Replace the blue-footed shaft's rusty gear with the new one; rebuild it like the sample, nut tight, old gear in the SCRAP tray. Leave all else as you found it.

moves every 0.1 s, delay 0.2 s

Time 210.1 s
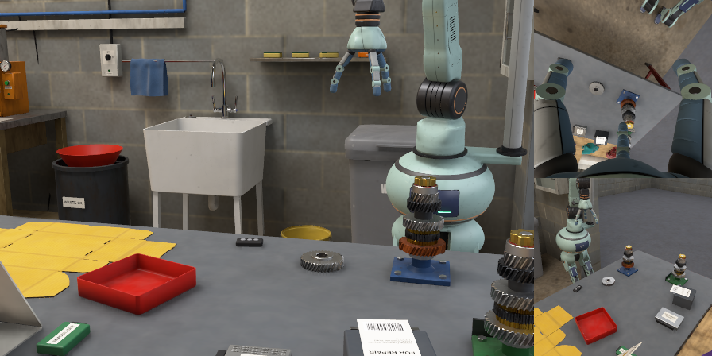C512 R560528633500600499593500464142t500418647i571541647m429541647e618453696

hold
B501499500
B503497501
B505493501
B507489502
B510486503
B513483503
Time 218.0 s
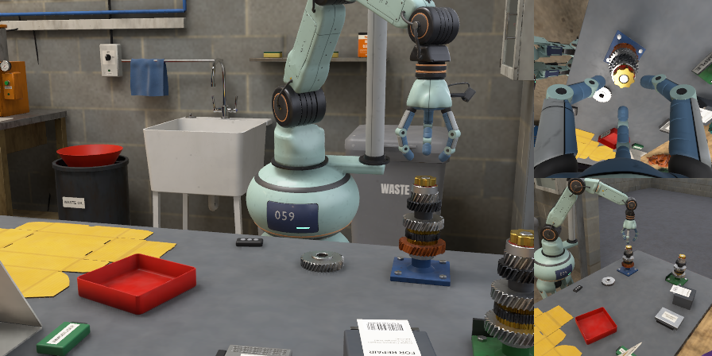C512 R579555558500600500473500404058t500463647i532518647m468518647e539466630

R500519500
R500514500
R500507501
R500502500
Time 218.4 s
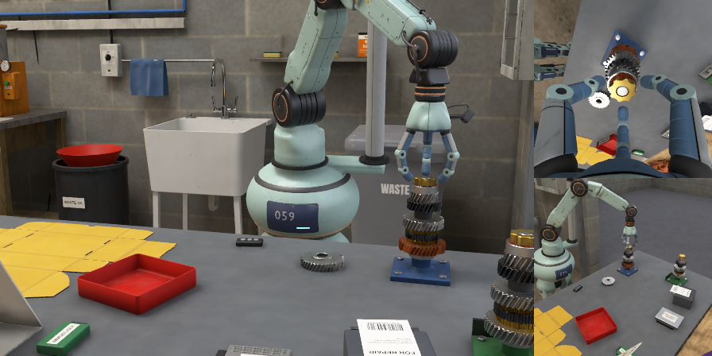C512 R579567558500600500473500404058t500463647i532518647m468518647e541469627

hold
R500500500t500506500i495497500m506497500
Rt500512500i489494500m511494500
Rt500512500m511494500
Rt500503499i498499499m502499499
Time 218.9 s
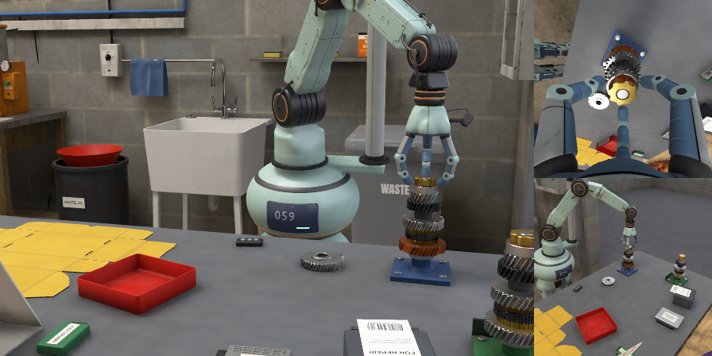C512 R579568558500600500473500404056t500464647i531518647m469518647e541469626

Rt500510496i488493494m513492494
Rt500525487i471483481m530482480
Rt500537477i458476465m542475464
Rt500538476i458476464m542476463
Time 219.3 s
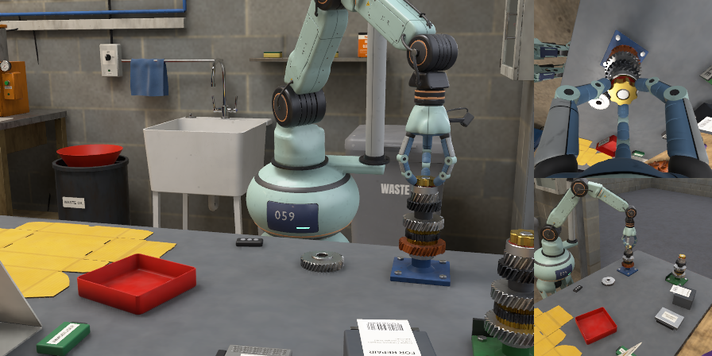C512 R579568558500600500473500404038t500472646i523514646m477514646e541469627

hold
hold
R500499499500491500500t500536477
R500499499500483500500
R500498499500480500500
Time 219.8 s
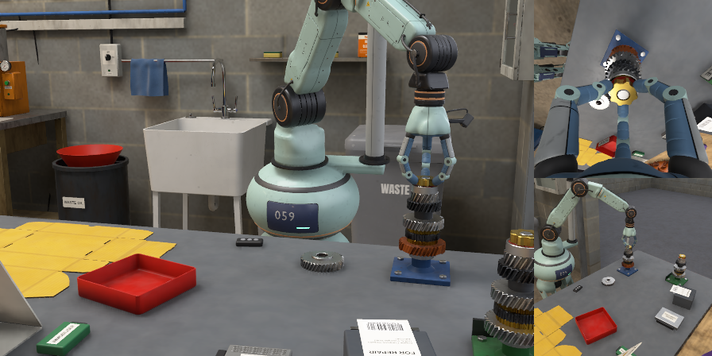C512 R579568558500600500475500403033t500475645i522512645m479512645e541469626

R500498500500479500500
R500498500500478500500t500535478i462472464m544482464
R500498500500476500500i464469465m546484464
R500498499500465500500t500534479m547487464
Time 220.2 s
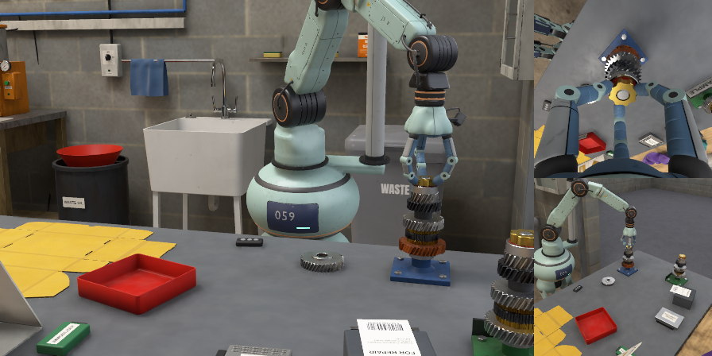C512 R579568558500600500504500400033t500476644i517517644m476506645e541469627

R500498499500453500500i467465464m548490464
R500498499500448500500i468463464m548491464
R500498500500446499500
R501498500500446499500i467464464m548491464
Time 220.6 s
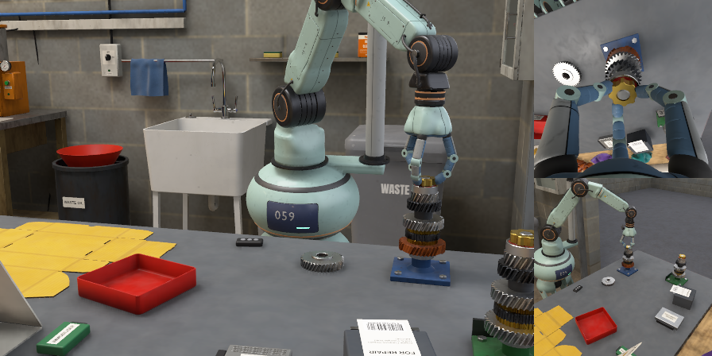C512 R579568558500600500557500418032t500476644i516519644m476504644e541469626

R501498501500445500500
R501498502500446500500
R501499504500447500500i461467462m543487465
R500498505500447500500
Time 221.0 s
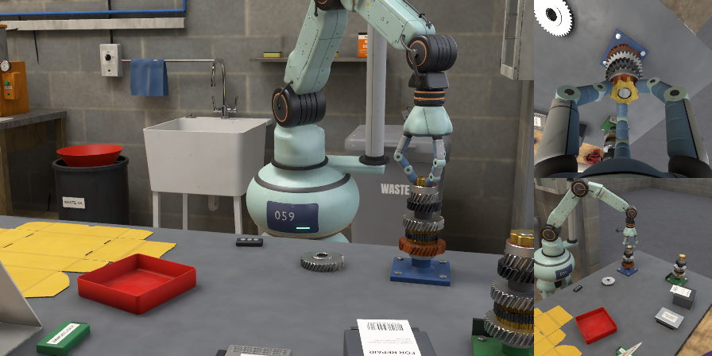C512 R579568557500600500599500484032t500476644i524514645m481509645e541469626

R500498505500446501500
R499499505500446501500
R498498505500447500500i458469461m541486466
R497498504500447500500
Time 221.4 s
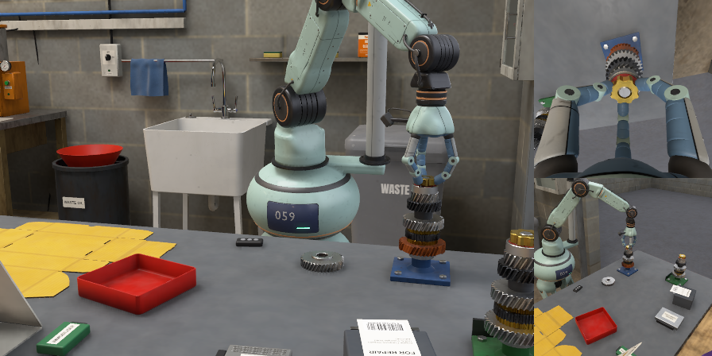C512 R580568557500600500581500559032t500476644i525513645m483510644e541469626

R496499504500447500500
R496498503500447500500
R496498502500450500500t500526486i464477474m533486476
R495499501500468500500t500509496i486490494m513496494
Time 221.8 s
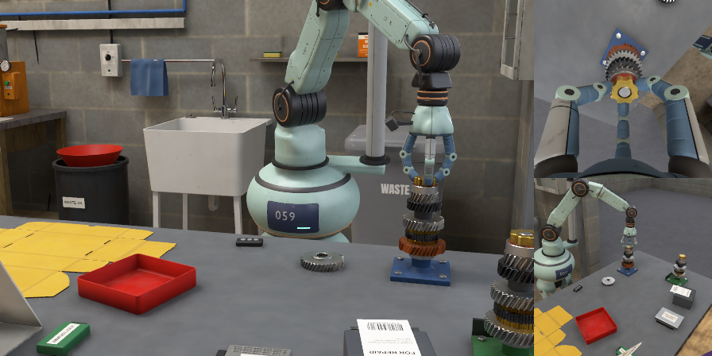C512 R581568558500600500514500599032t500476644i525513645m483510644e541469626

R495499500500487499500t500499500i501500500m499501500
R496499500t500497500i503500500m498502500
Rt500496500i505501500m498504500
Rt500492501i506503500m493507500
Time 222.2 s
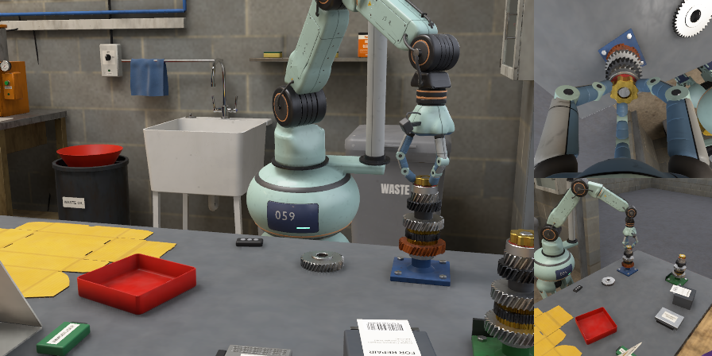C512 R580568558500600500475500597036t500474645i525515646m479510645e541469627

Rt500491502i504503501m492508500
Rt500495502i502502501m491507501
Rt500498501m496502501
R500500500500514501500
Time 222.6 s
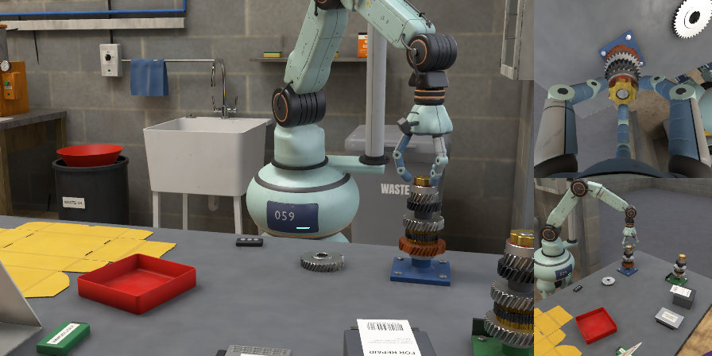C512 R579568558500600500475500597052t500466646i531517646m472517646e541469627

R500500500500537501500
R500500500500553500500m501499500
R500500500500559500500
R500500500500560500500
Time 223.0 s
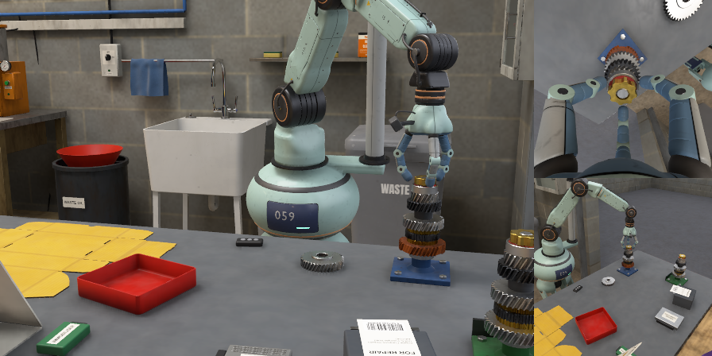C512 R579568558500600500511500599055t500465646i531517647m469518647e541469627

R500500500500560500500
R500500500500560500500
R500500500500559500500
R500500500500560501500
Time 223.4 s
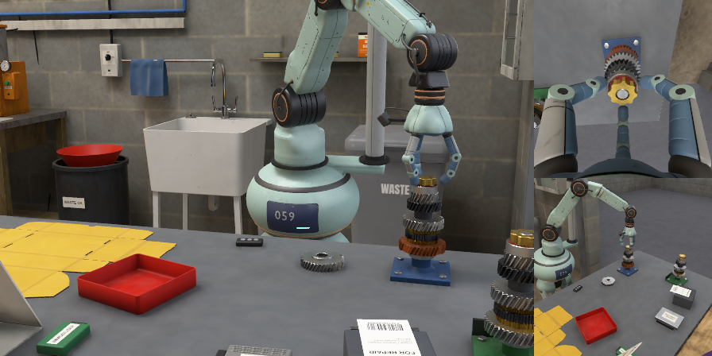C512 R579568558500600500584500554054t500465646i531517647m470518647e541469627

R500500500500560501500
R500500500500560500500
R500500500500559500500
R500500500500560500500
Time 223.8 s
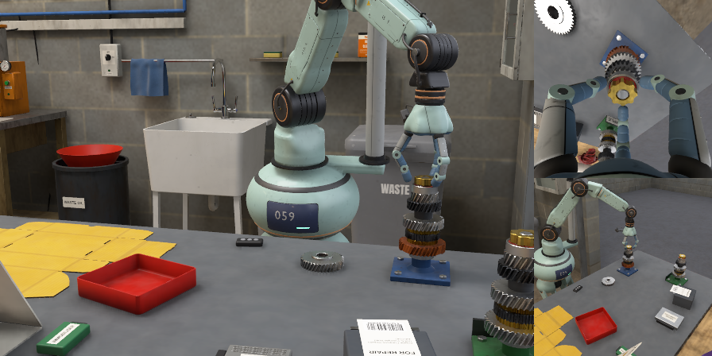C512 R579568558500600500595500469054t500465646i531517647m470518647e541469627

R500500500500559500500
R500500500499560500500
R500500500500560500500
R500500500500559500500
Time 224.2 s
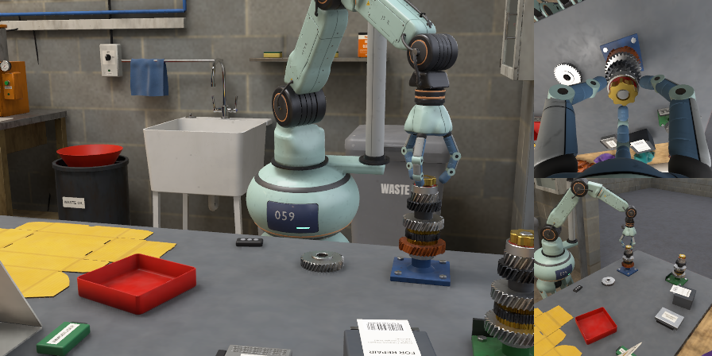C512 R579568558500600500535500406054t500465646i531517647m470518647e541469627

R500500500500560500500
R500500500500560500500
R500500500500560500500
R500500500500560500500
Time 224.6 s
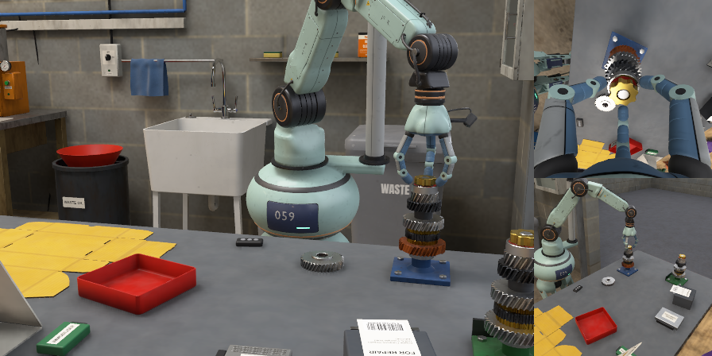C512 R579568558500600500450500414054t500465646i531517647m470518647e541469627

R500500500500560501500
R500500500500559501500t500512500i489494500m510494500
R500500500499559500500
R500500500499547500500t500504499i495497498m505497498
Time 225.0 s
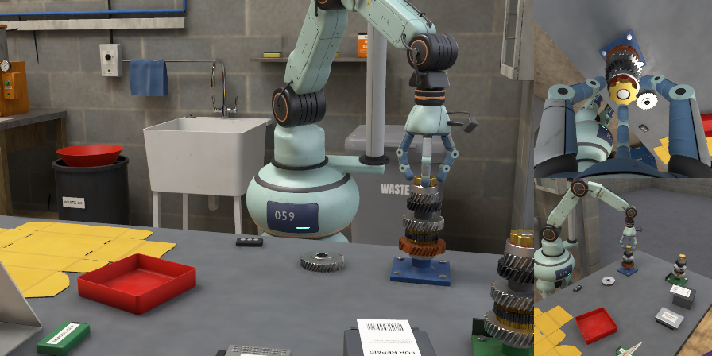C512 R579568558500600500401500485054t500465646i531517647m470518647e541469627

R500500500500523500500t500516493i478488489m521488489
R500500500t500529484i464480475m534479476
hold
R500499500500500500500t500532481i462478471m536477472
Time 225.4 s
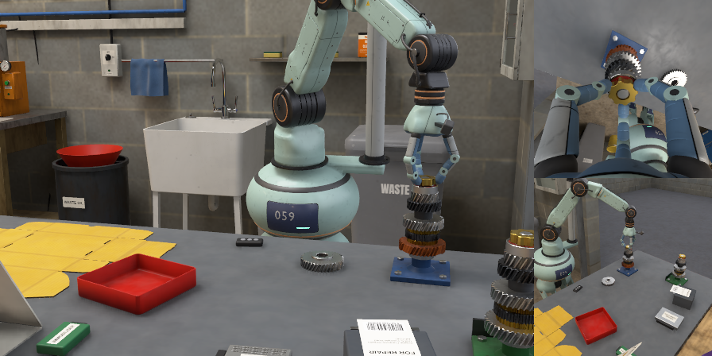C512 R579568558500600500407500537037t500474646i523513646m478514645e541469627

R500499500500488500500t500537476i458475463m541474464
R500498500500466500500
R500498501500451500500t500532481i463477470m537476471
R500498501500446500500t500528485i467479477m533478477
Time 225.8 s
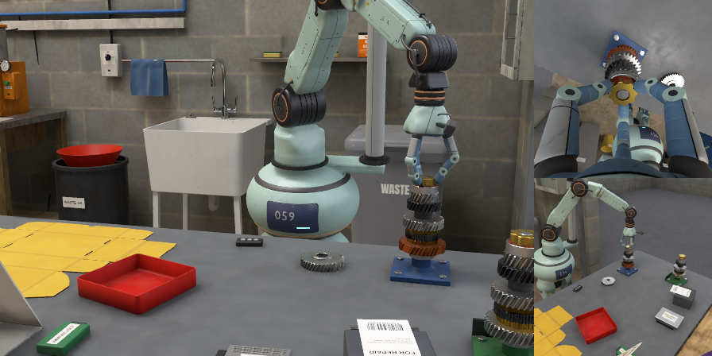C512 R579568558500600500403500524033t500476645i521513645m479513645e541469627

R500498500500445500500t500531481i464477471m536476471
R500498501500445500500t500535478i460475466m539475466
R500498501500445500500t500536476i459474463m541474463
R500498501501445500500
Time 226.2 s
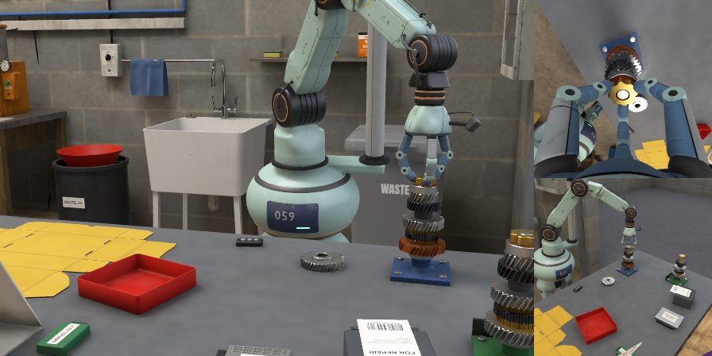C512 R579568558500600500415500447033t500475645i521513645m479513645e541469627

R500498501501445500500
R500498501500445500500
R500498501500445499500
R500498501500445500500t500536477i460473464
